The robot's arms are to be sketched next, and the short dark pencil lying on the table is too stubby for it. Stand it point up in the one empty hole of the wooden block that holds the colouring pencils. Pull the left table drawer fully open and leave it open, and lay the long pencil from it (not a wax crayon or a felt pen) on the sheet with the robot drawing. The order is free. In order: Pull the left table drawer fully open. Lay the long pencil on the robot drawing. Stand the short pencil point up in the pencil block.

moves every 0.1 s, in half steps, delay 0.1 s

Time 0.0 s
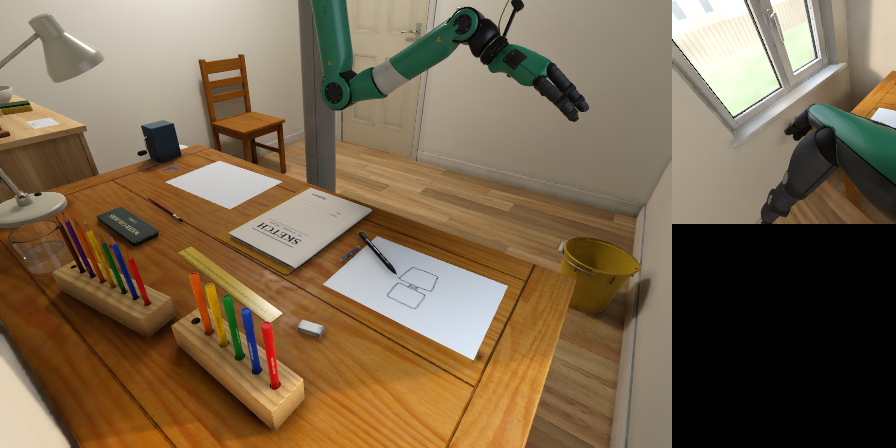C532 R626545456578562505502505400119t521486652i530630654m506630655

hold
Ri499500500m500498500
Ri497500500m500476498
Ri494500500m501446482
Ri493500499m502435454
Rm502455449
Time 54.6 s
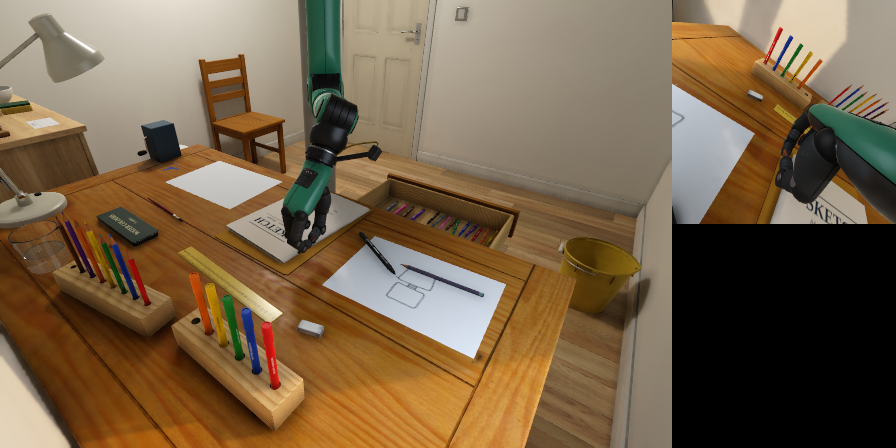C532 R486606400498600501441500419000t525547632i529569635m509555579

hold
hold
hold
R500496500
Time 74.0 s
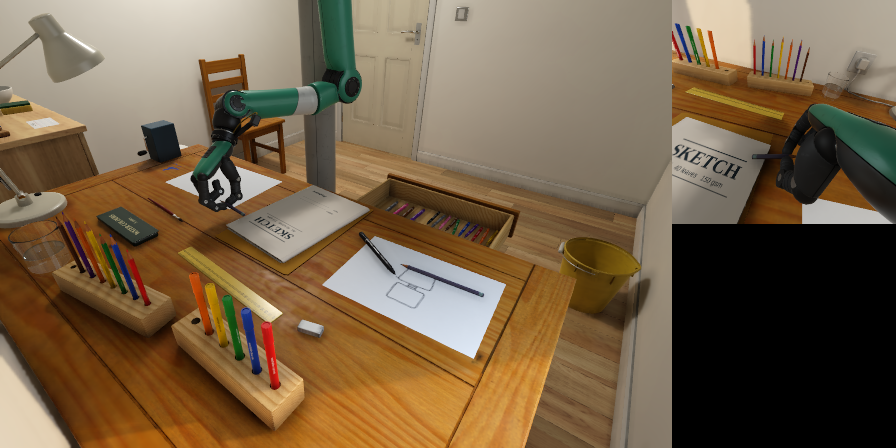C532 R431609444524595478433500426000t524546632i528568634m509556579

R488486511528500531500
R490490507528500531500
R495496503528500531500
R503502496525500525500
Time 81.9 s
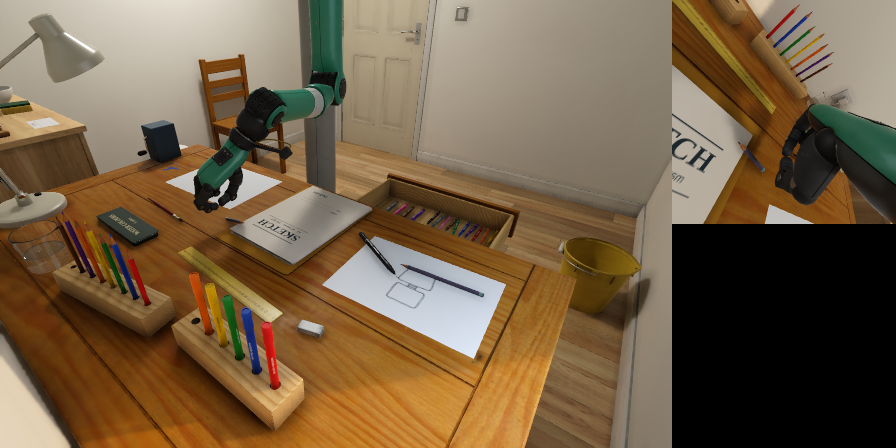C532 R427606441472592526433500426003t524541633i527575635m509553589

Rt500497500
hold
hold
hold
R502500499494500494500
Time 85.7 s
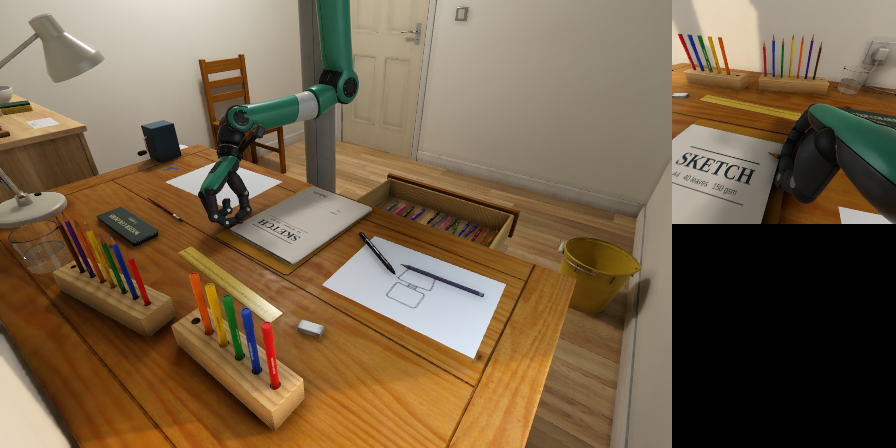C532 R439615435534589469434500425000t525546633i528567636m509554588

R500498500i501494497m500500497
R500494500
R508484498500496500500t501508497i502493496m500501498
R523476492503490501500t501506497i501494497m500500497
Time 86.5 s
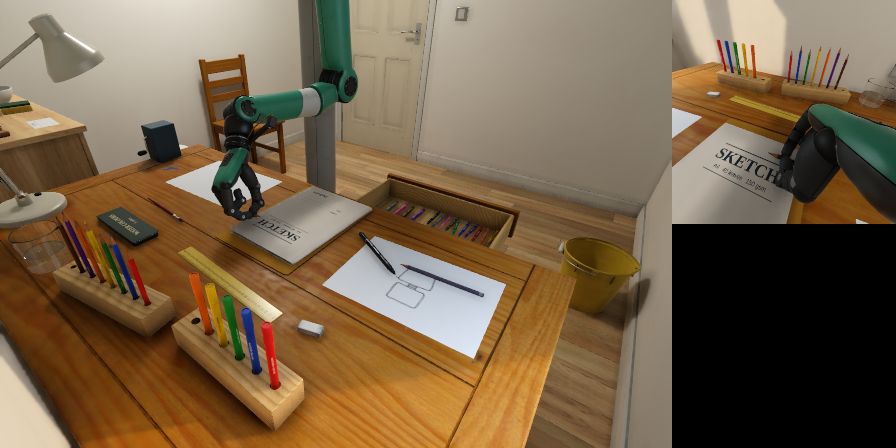C532 R452608431537590477448500415000t524547633i528567636m509555580

R605490476502460504500t501509496i501491495
R610496480502458504500t501510495i501490494
R610498484500456504500i502489494
R610500489500456504500
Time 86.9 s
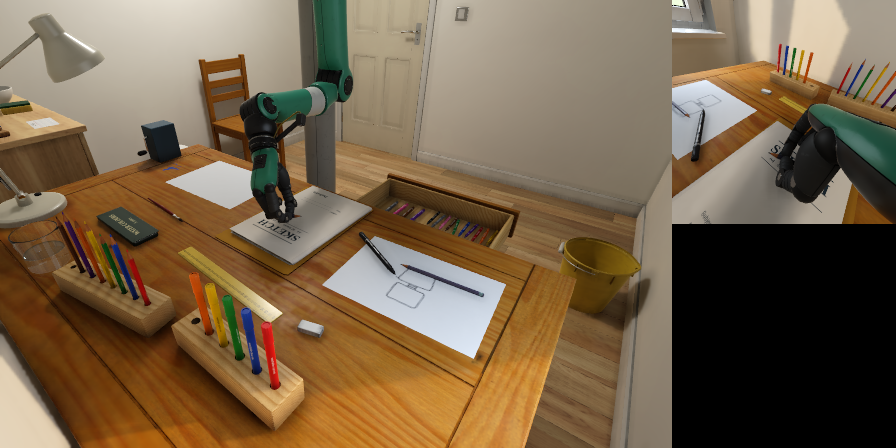C532 R476607427537592491477500403000t524547633i527567636m509556579

R612500492500456504500
R612502497499456503500t502511494
R610502502499456503500
R610504507497456504500
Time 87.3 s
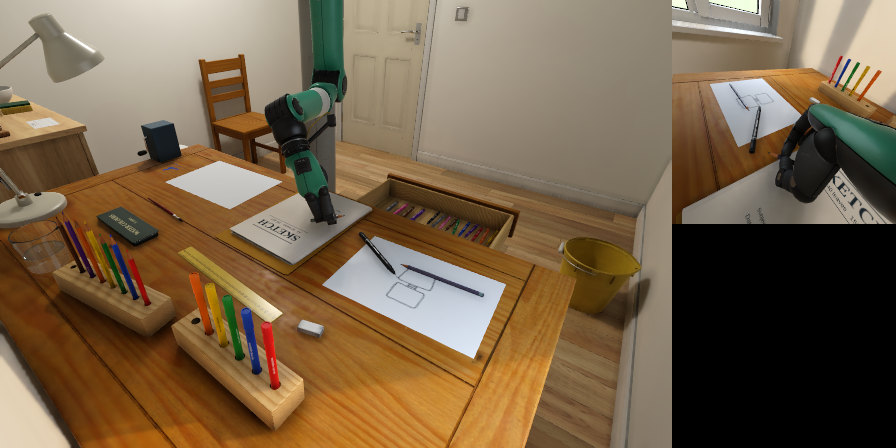C532 R500607426533594504510500401000t524547633i528566636m509556579

R612506510497456504500
R611506513497456504500
R610506516497456504500
R610506518496458502500
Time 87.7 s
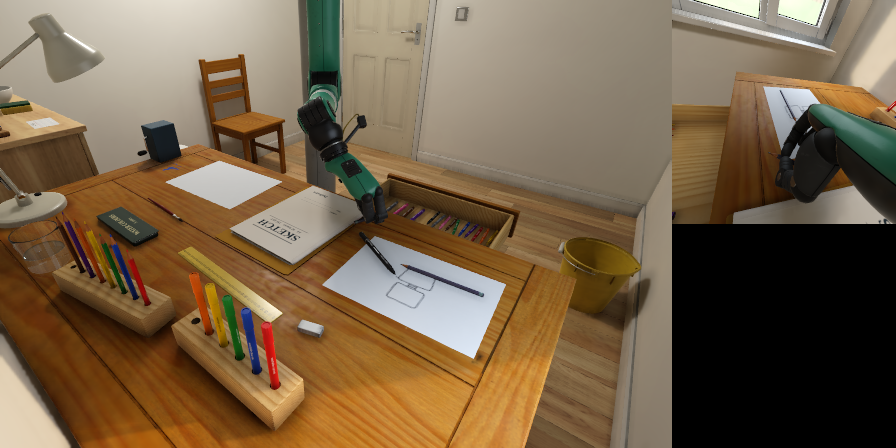C532 R528609430524596513546501411000t524547633i528566636m509556579

R611506520496458502500
R610508523496456502500
R598512522496460502500
R579518517497468499500
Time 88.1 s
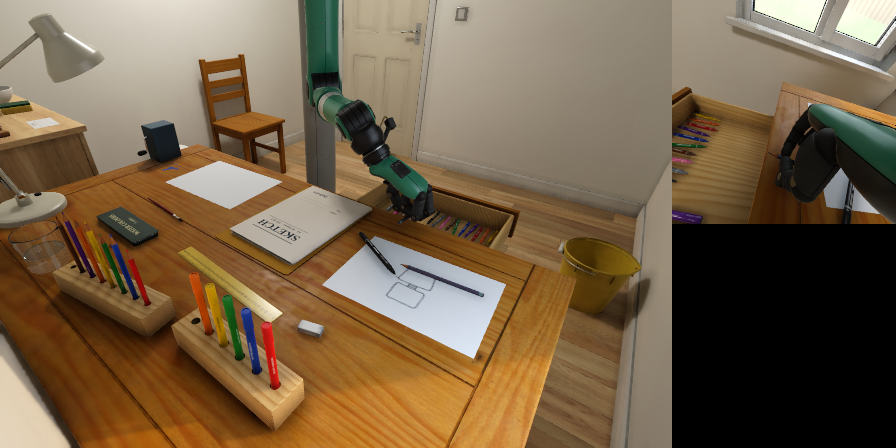C532 R549611434516597517569501428000t524547633i528566636m509556579

R553524510499480498500
R526528506499490498500
R510522502
R503514501t501509495i501491494
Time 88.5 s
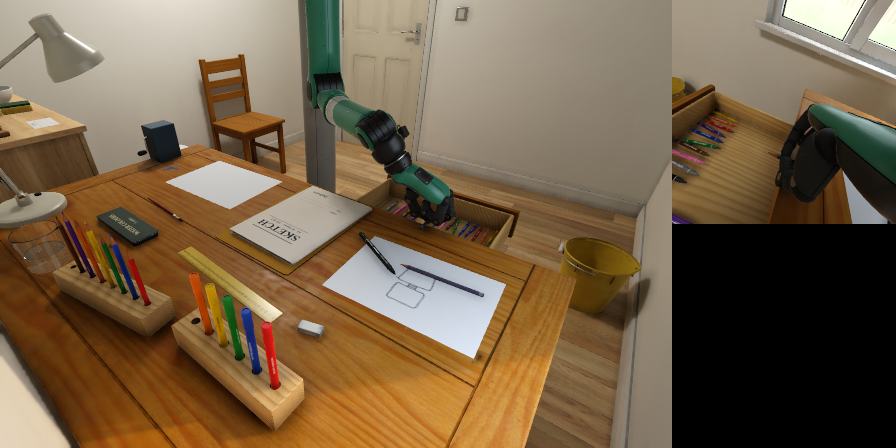C532 R558616437513598518579501438000t524547633i528566636m509556579

R500506500t501506497i501494496
Rt501505498i501495497
hold
hold
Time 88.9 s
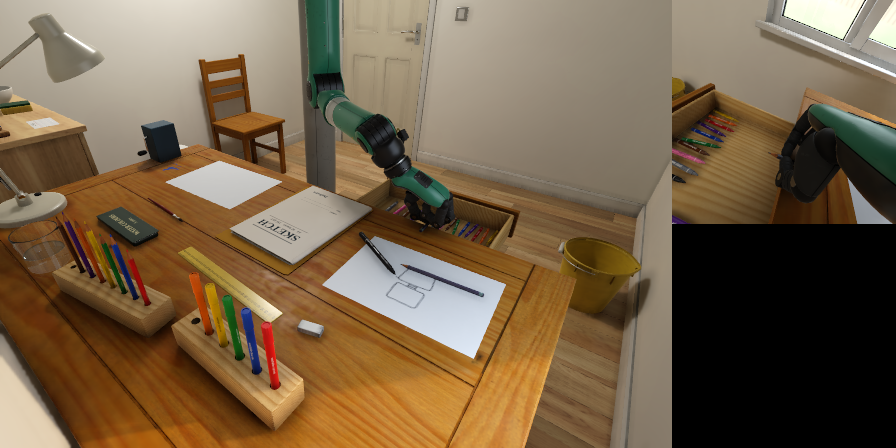C532 R558617436514597518578500438000t524547633i527567636m509556579

R499502498
R498502496
hold
hold
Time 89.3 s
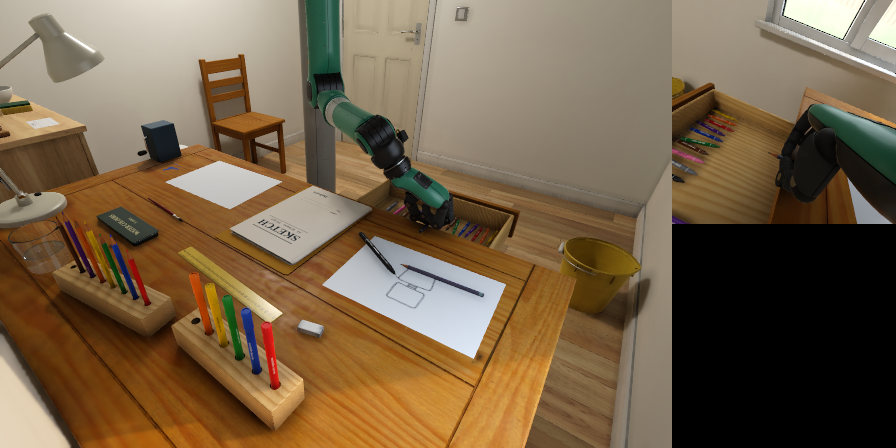C532 R558618436514597518578500438000t524547633i527567636m509556579

hold
Rt500502499i500497499
Rt500499500i500499500
Ri500501500
Rt500498500i500502500
Rt500498500i500503500
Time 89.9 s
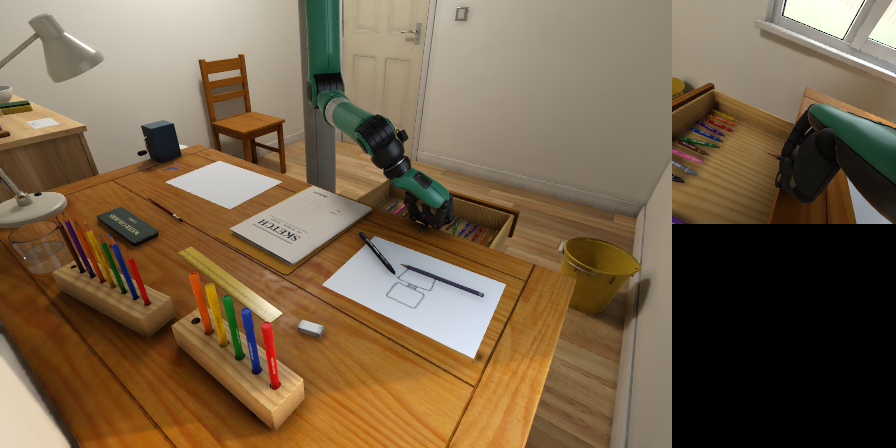C532 R558617436514597518578500438000t524545633i527567636m509556579

Rt500497500i499503500
Rt500494500i499509499m500499505
Ri499507499m500500507
Rt500496500m500500507
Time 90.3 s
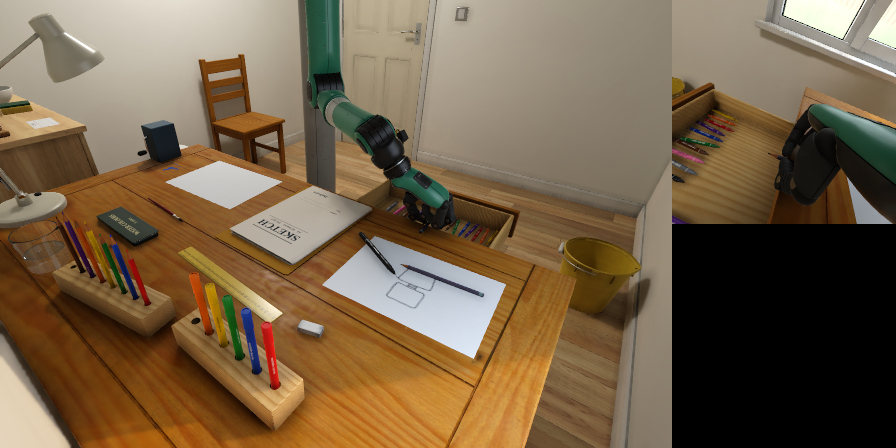C532 R558618436514597518578500438001t524542633i527572636m509555580

Rm499500507
R500500500496500502500m499499506
R501498502490500507500m500499505
R503498505482500514500m500500503
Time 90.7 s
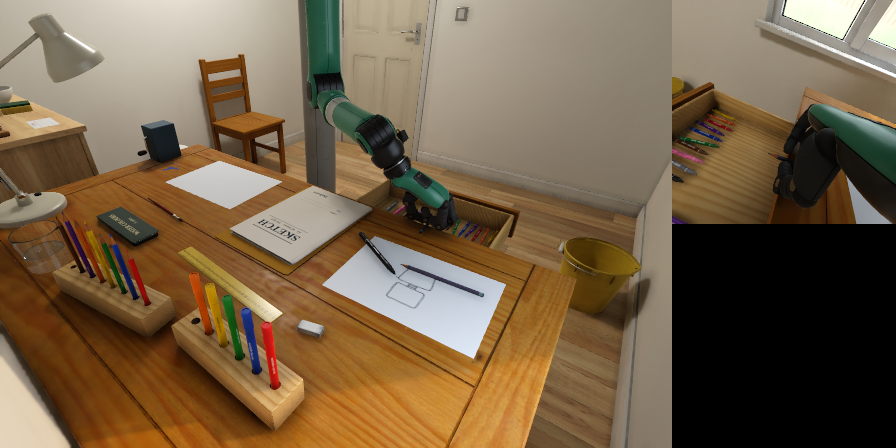C532 R558618436513598516578500438007t524538633i526577635m508554591

R506500506473500521500t500501500
R507500510467500527500t500502500
R506498508465500528500
R506500508465500528500
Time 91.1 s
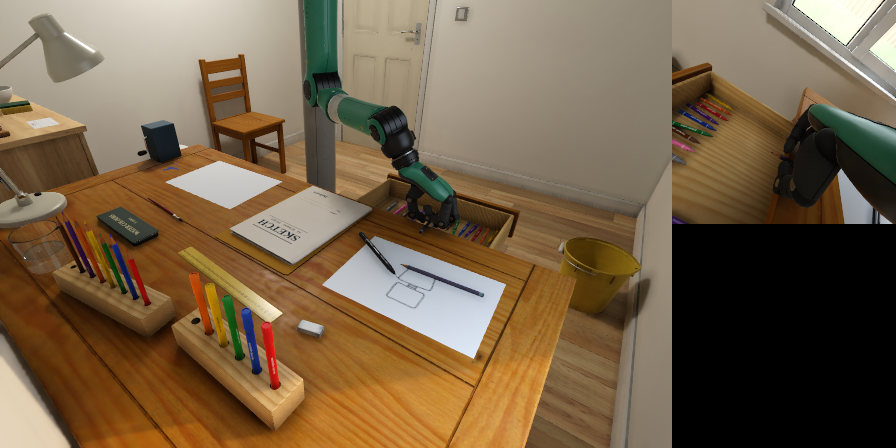C532 R558618437498600498578500438006t524539633i526577635m508554593

R506500506462500527500
R505502504462498527500
R503502505465498528500
R503502505465500528500
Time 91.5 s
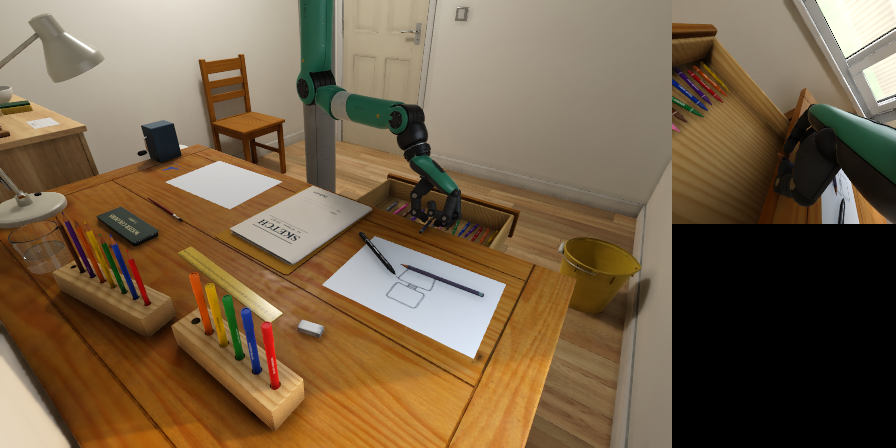C532 R559617437474591468579500438006t524540633i526577635m508554593

R504502503463500529500
R503502501463500529500
R501500502465500528500
R501502502465498528500
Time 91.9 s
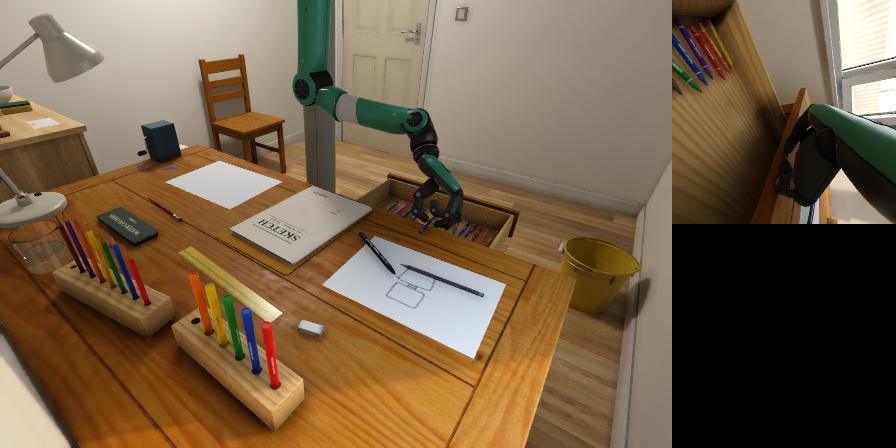C532 R558617436456571445578500438006t524540633i526577635m508554593

R500502500463498529500
R500502500463500529500
R501502502465500528500
R501502502465500528500
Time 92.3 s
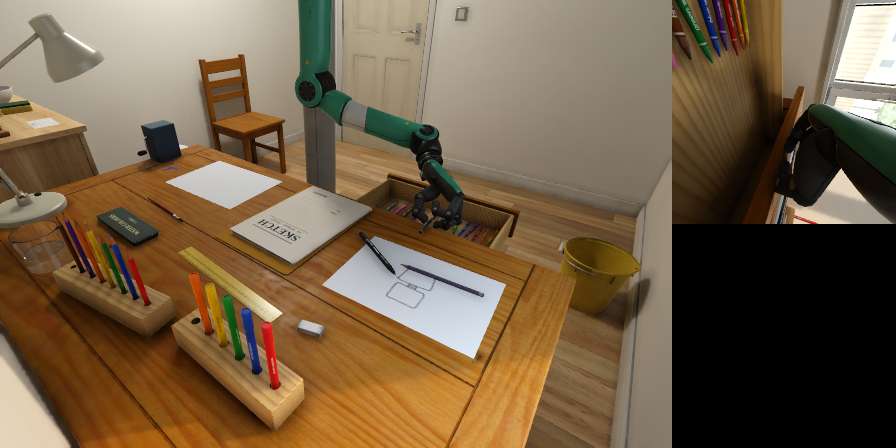C532 R558616436444543429578500438006t524540633i526577635m508554593

R503502501465500528500
R503500501472500524500
R500500500480500518500
R500500500487500509500
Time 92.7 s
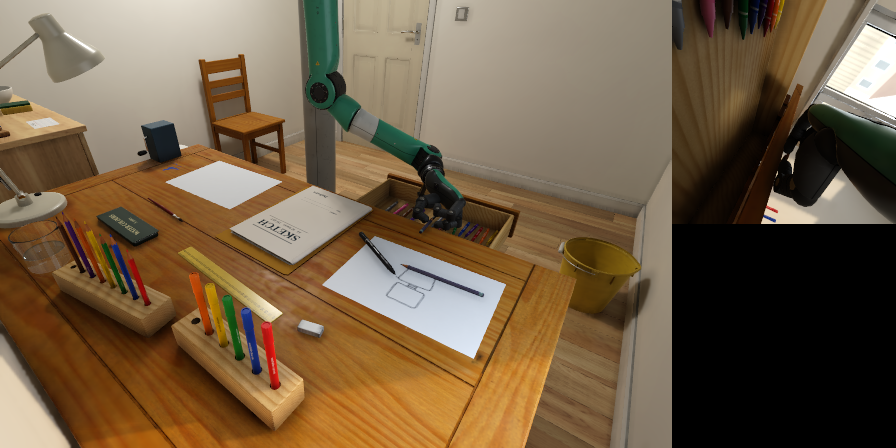C532 R558615436439514422579500438006t524540633i526577635m508554593

hold
hold
hold
R499502498t500504500i501495500
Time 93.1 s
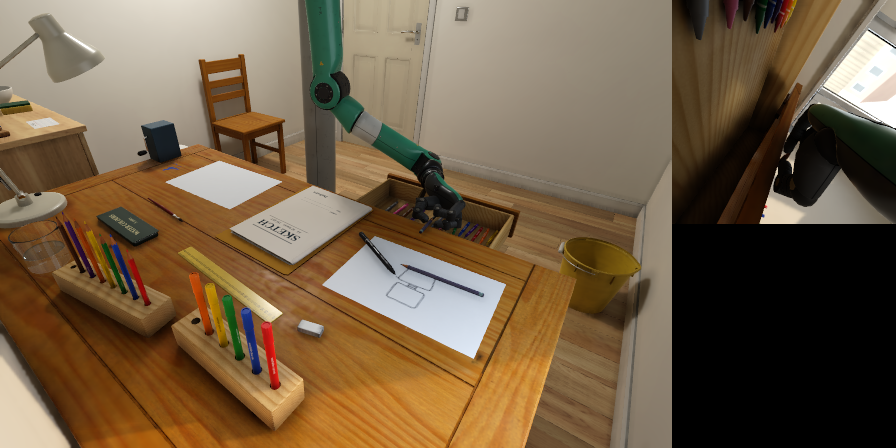C532 R558615436438509422579499438006t524540633i526577635m508554593

R496502497
Rt500504500i501495500
R500500500t500503500i500495500
Rt500503500i500495500
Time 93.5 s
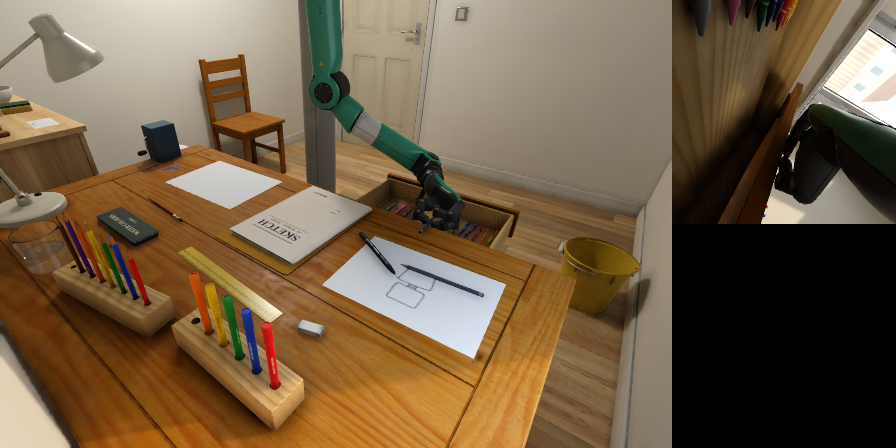C532 R558616436438509422579499438000t524544634i527571636m508554593

Rt500500499i500499499
Rt501504497i501496497m500500498
Rt501507495i502493495m500499496
Rt501508496i502492496
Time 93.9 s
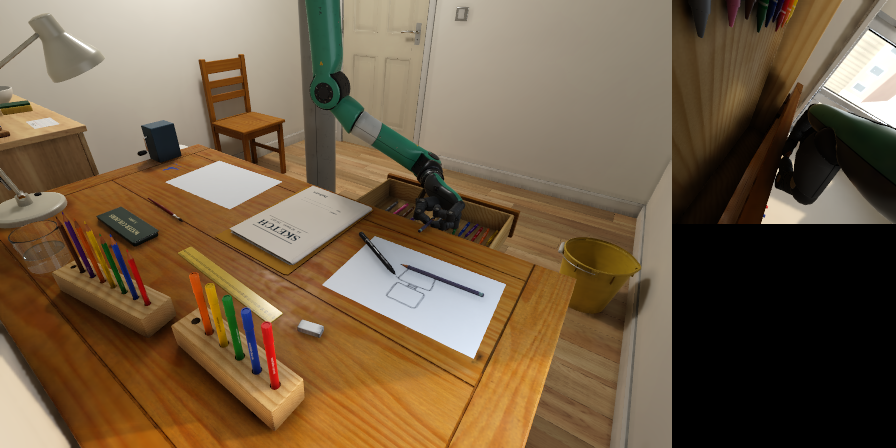C532 R558616436438509422579499438000t525545632i528569635m508554591

Rt501508497m500500496
Rm500500496
Rm500500496
Rt501507497m500500496
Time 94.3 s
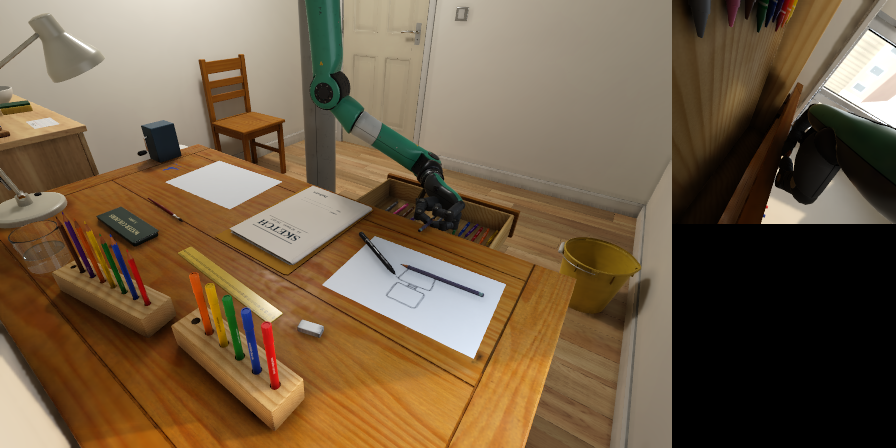C532 R558616436438509422579499438000t524546632i528569635m508554586

Rm500500496
Rm501500496
Rm501501497
R500496500
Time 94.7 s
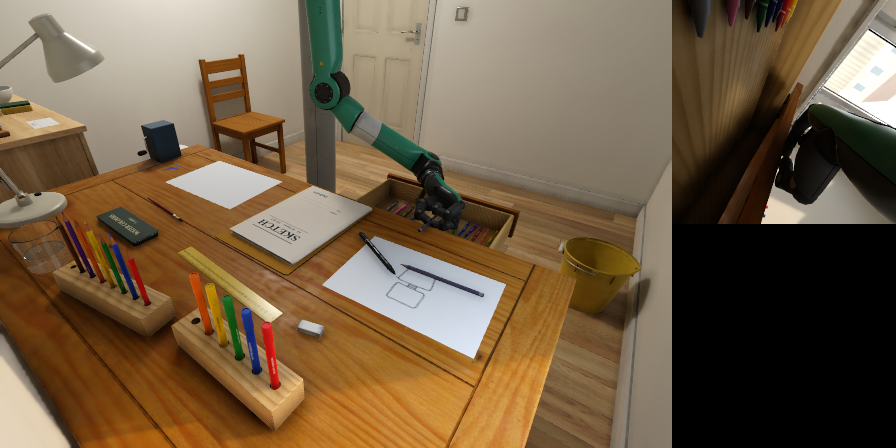C532 R558616436438509422579499438000t524546632i528569635m509554581

R500490500i500493497m500502498
R500478500505500497500
R500466500510500493500
R494456497518500486500
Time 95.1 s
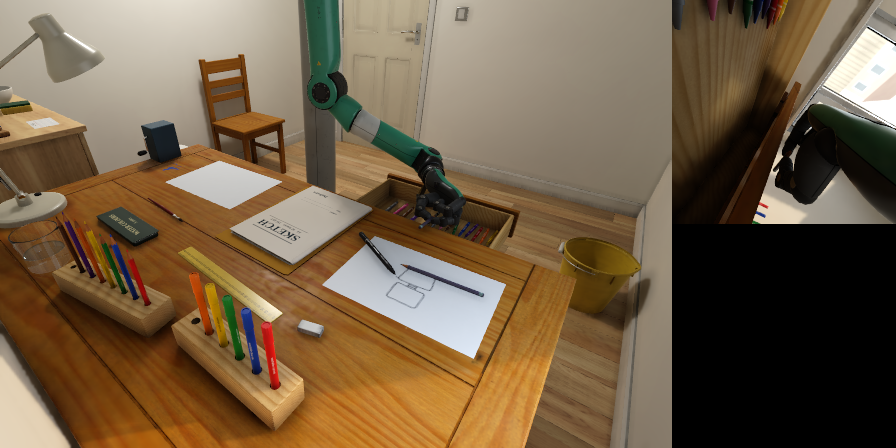C532 R558612436439513422578500438000t525546632i527568635m509556579

R487450493525500480500
R477452487532500476500
R469456480535502472500
R461462478534506470500
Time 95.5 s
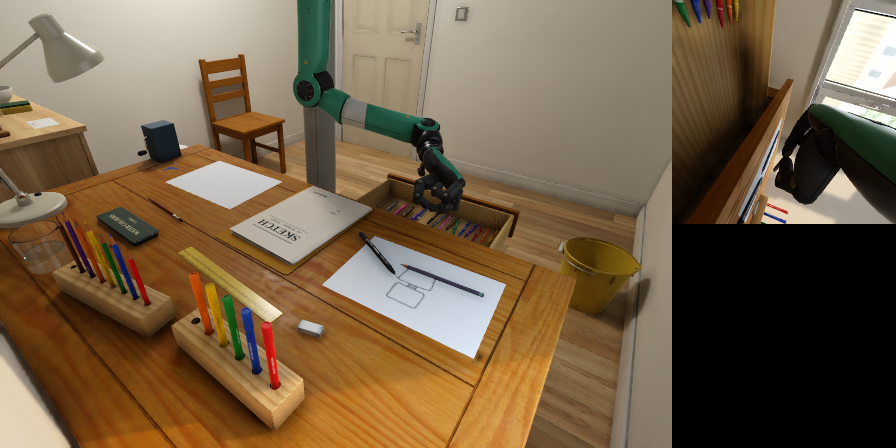C532 R554603434443539428578501438000t525546632i527568635m509556578

R454468477531510470500
R447470476530514471500
R440470477528520471500
R434472479527524470500
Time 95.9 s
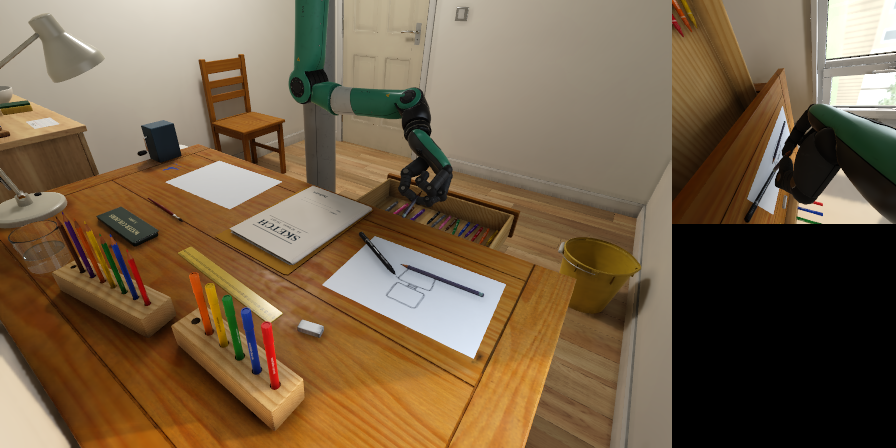C532 R542596429451570449571499430000t525546632i527568635m509556578

R430470476526524468500
R424470477522526470500
R418470478520526469500
R409472478519526467500
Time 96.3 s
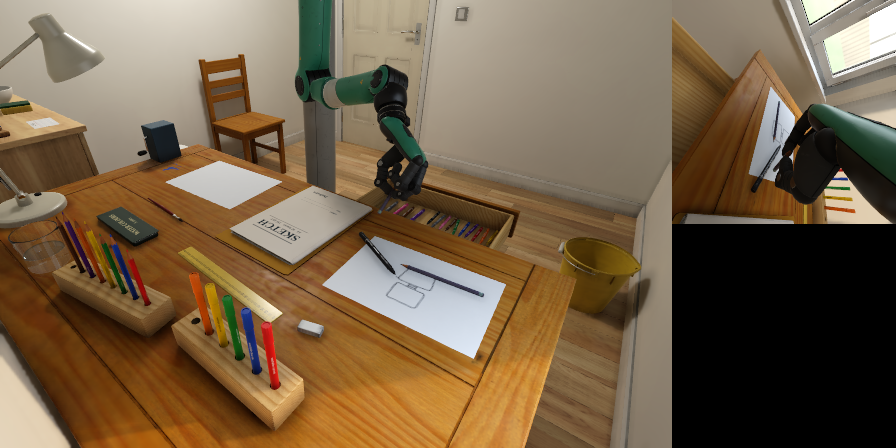C532 R525590425464589472556496417000t525546632i527568635m509556578

R402474478516528466500
R396480479511530469500
R391488479507530471500
R388494481503530476500
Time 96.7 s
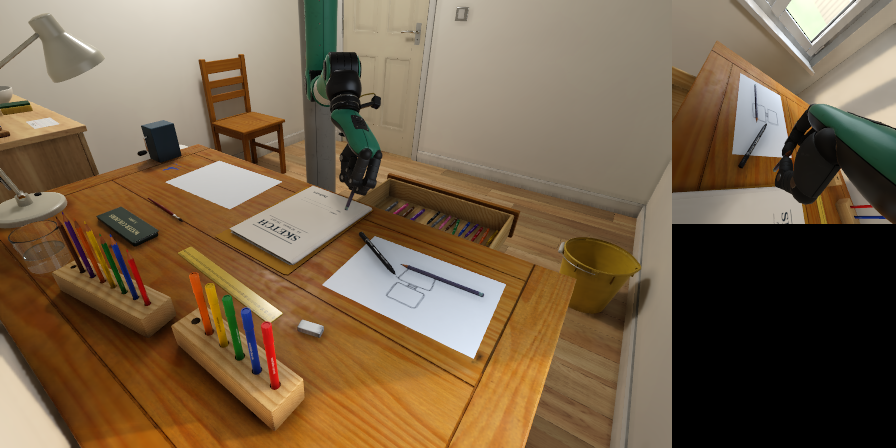C532 R503586421484598486536493407000t525546632i527568635m509556578

R384498483500530482500i502492496
R383502485497530490500
R384502487494530497500
R384502487493528499500
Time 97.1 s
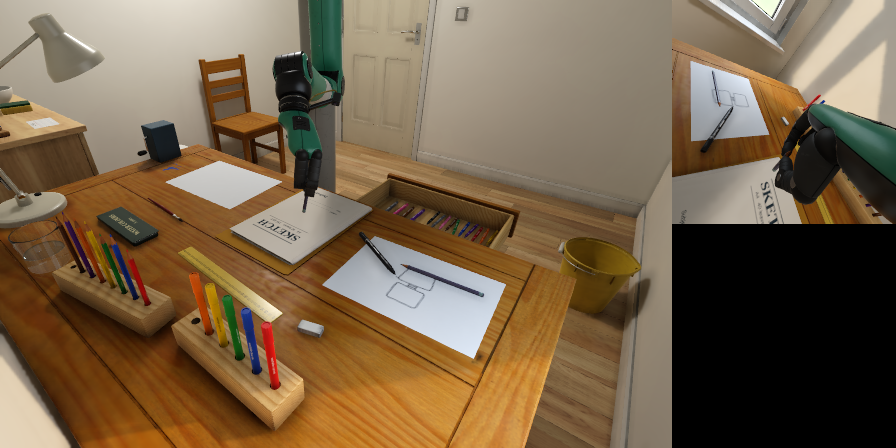C532 R477586417492599486513487402000t525546632i528568635m509556578

R392502490494526501500
R435502494496518502500
R480502497
hold
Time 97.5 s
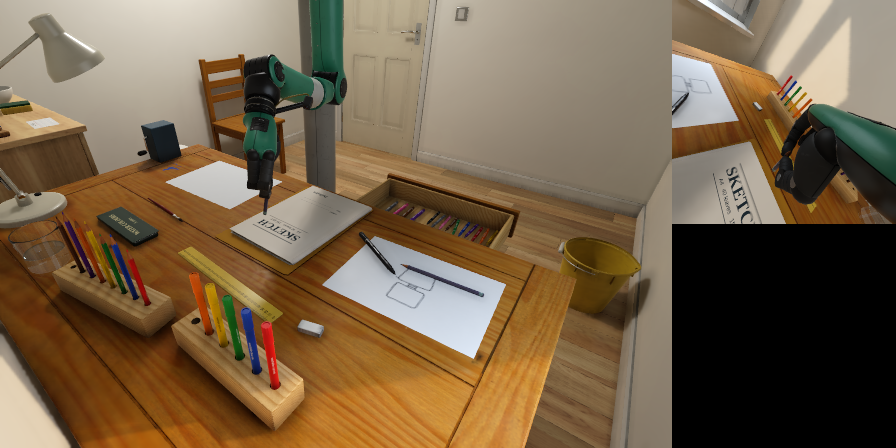C532 R462586416492598484500484401000t525546632i528568635m509556578

R502500499499500503500
hold
R493500499498502501500
R451502497496512500500
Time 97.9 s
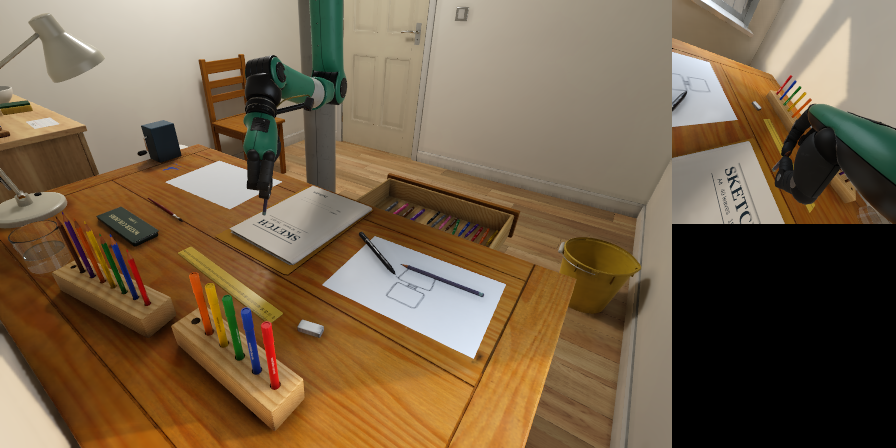C532 R461586416490598484500484401000t525546632i528568635m509556578

R405502492494520497500
R386500491491524496500
R384498492490526498500
R385500493490526498500
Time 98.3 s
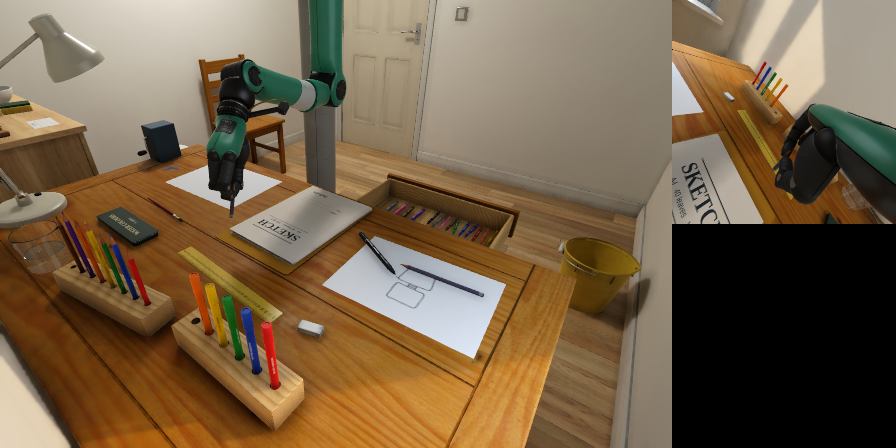C532 R438586414490597479482478404000t525546632i528568635m509556578

R383500492490526498500
R383500492490524498500
R385500493489524497500
R385500493489524497500
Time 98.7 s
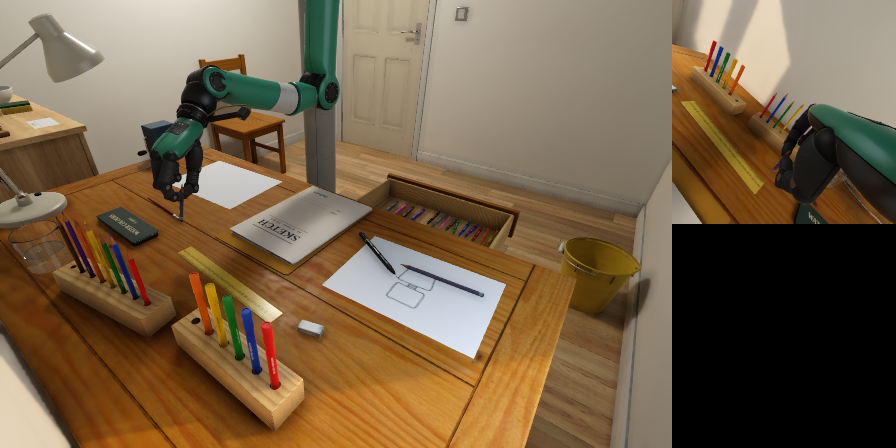C532 R415586412489596474467472410000t525546632i528568635m509556578

R386500491489524497500
R398502480492520498500
R414502467493514499500
R432502450496510500500
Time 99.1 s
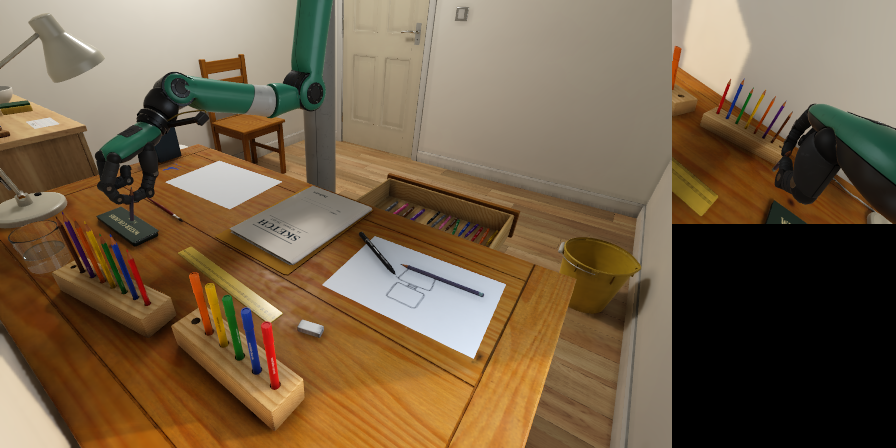C532 R391587408489594469452467419000t525546632i528568635m509556578

R450504436498506501500
R463506431498502501500
R471506436
R477506449
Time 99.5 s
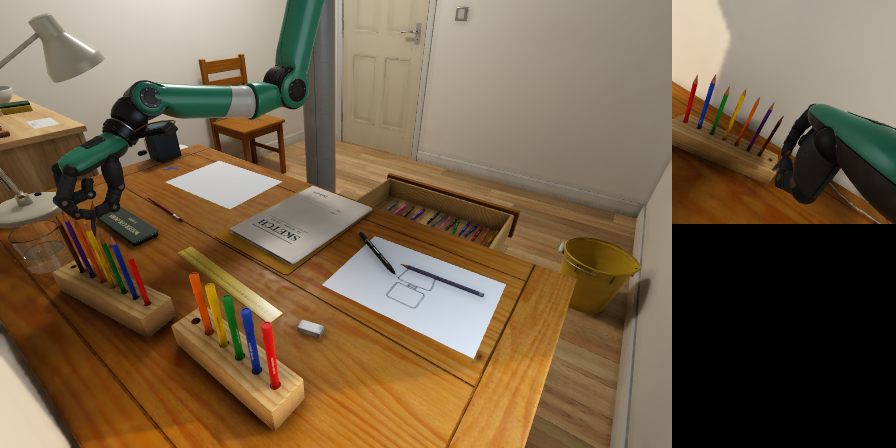C532 R380588395488594468449466421000t525546632i528568635m509556578

R485506463
R492504477
R496502488
hold
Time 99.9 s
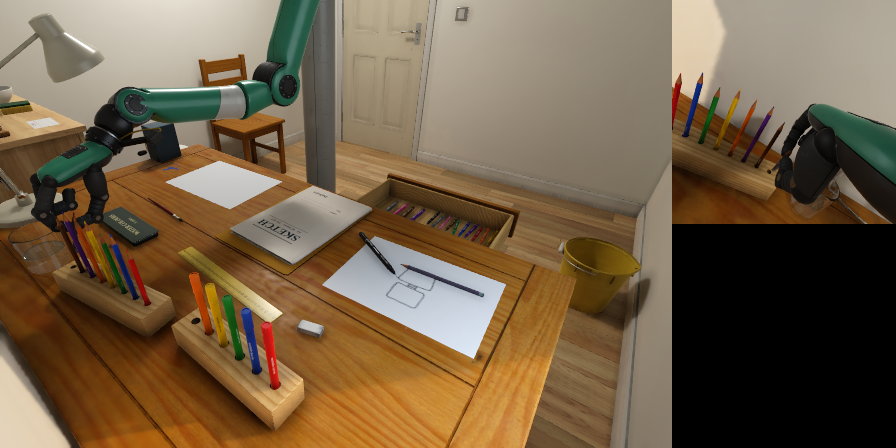C532 R377589388488594468449466421000t525546632i528568635m509556578

hold
hold
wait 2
R497506495502500499500
R493514490503500496500
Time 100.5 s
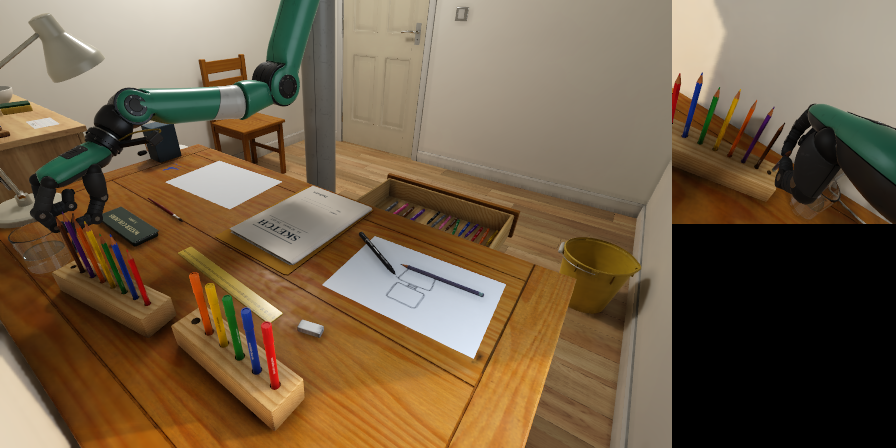C532 R377589388488594468449466421000t525546632i528568635m509556578

R490516485503500494500
R490516485503498494500
R493516490503498496500
R495512496502500499500
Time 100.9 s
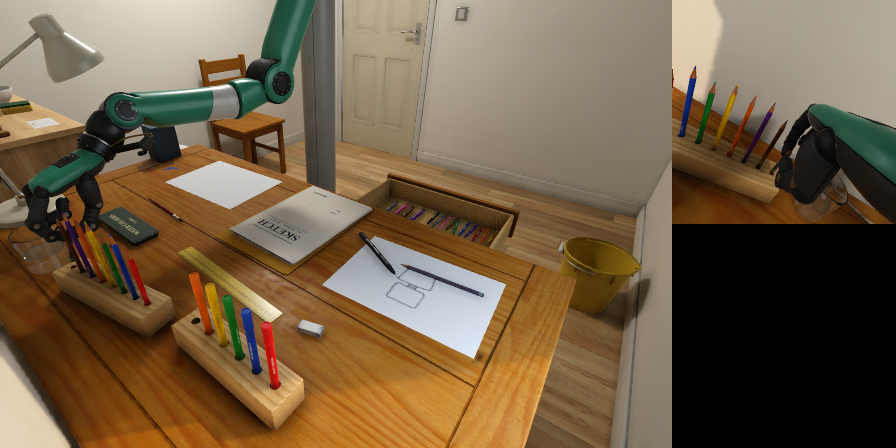C532 R375593385492595470448470420000t525546632i528568635m509556578

R500508500
R501504502t501507498
R502504504
R505502504
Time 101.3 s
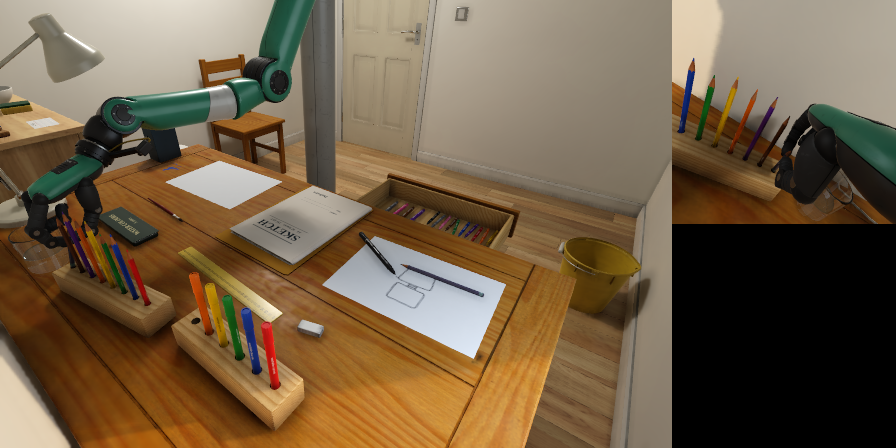C532 R375595385492595471448471419000t525546633i528568635m509556578

R505500504502500499500
R501502502504500498500
R497502499507500496500
R498500496510500493500
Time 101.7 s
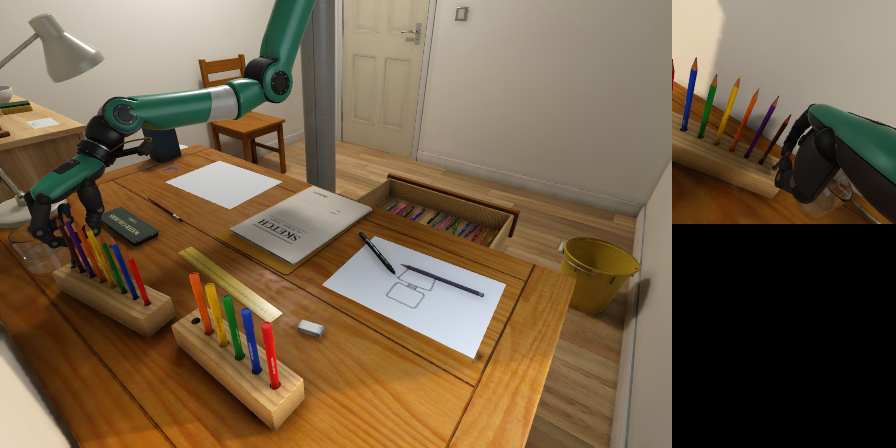C532 R375595385493596472448472419000t525546633i528568635m509556578

R497498495510500493500
R497500495511500494500
R497500495511500494500
R496500493511500494500
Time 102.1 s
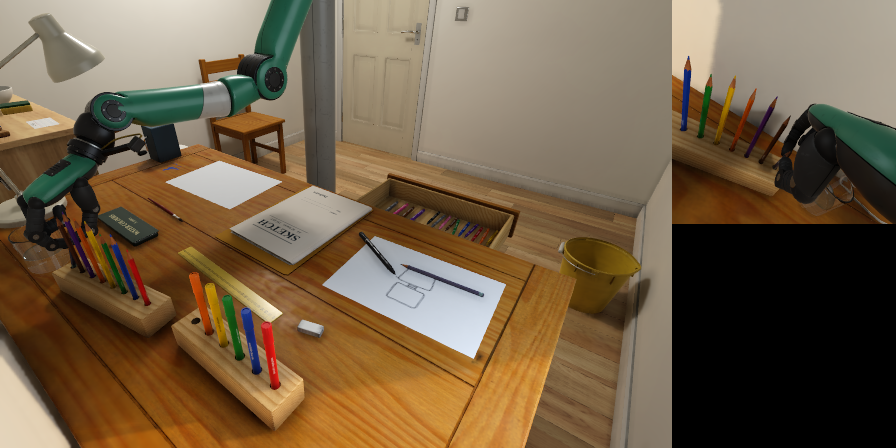C532 R375596385497598479447481417000t525545633i528568635m509556578

R497502495509500495500
R497500495506500494500
R497500495506500494500
R497500495507500496500
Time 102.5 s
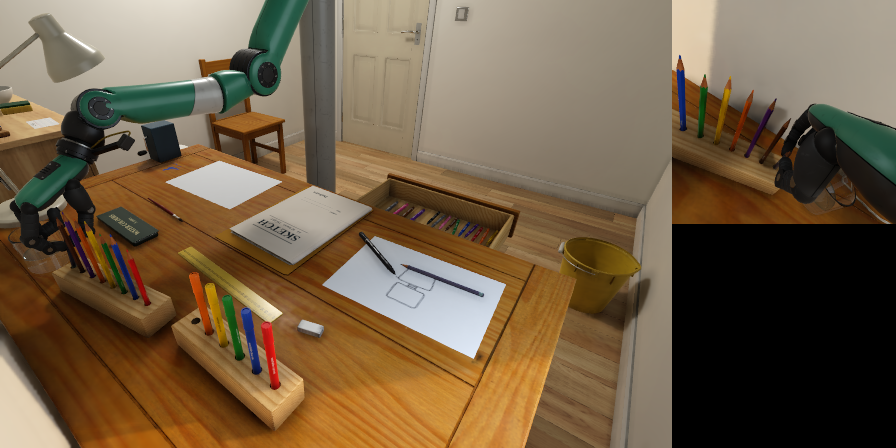C532 R374596384502599485446489416000t525546633i528568635m509556578

R498502496505500497500
R498502496504500498500
R498500496
hold
